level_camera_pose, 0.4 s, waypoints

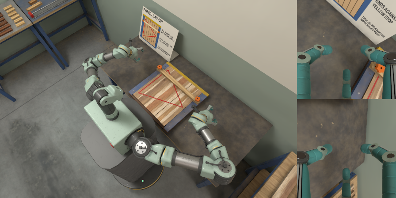R 305 1135 474, 50 75 44, 84 -55 -2, 64, tips 0 -40 147, 35 20 147, -35 19 146. L -169 1134 1017, 34 75 56, 81 -54 23, 64, tips 0 40 147, 34 -20 146, -35 -20 146. Base. Camera 2163, -7 88 47, 100 8 0
R576784369550575544584445498064t500500500i500500500m500500500 L458784504534575556581446523064t500500500i500500500m500500500 B500500500

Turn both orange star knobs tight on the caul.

done
